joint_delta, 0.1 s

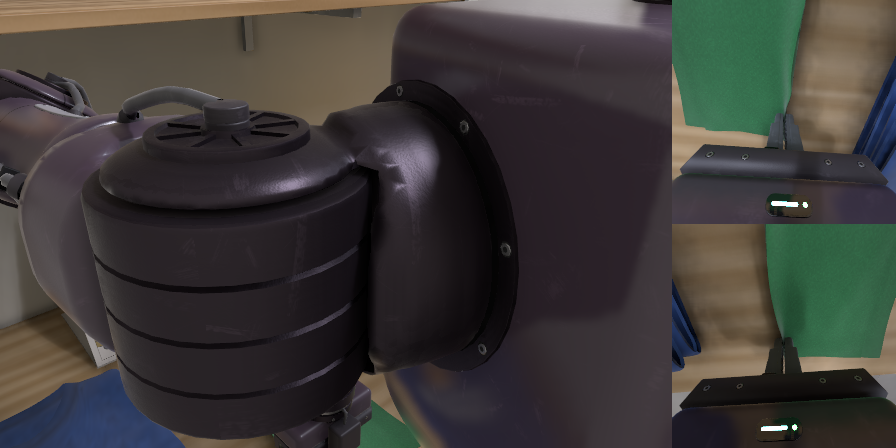R joints 78 -7 -113 89 -68 -12 168, 317 91 798, 0 0 -100, 31 -95 0, 2. L joints 89 21 -126 73 -54 9 -17, 541 163 797, 0 0 -100, -31 95 0, 2. Torso joints 760. Base. Camera -104 269 1365, 82 -37 -44, -41 -91 0

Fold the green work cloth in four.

R497502502501500495498521 L499500500500500499500522 B500500500
